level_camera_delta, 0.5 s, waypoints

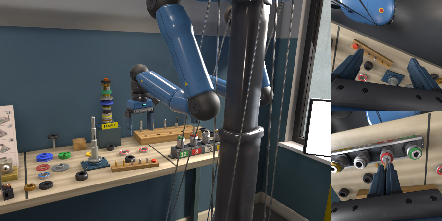R 157 370 1306, 0 100 0, -88 0 -48, 7. L -98 326 1013, 0 100 0, -75 0 -67, 94. Base. Camera 548, 0 24 97, 100 -2 0

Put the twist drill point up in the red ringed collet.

R500523500500500500493 L500500500 B500500500
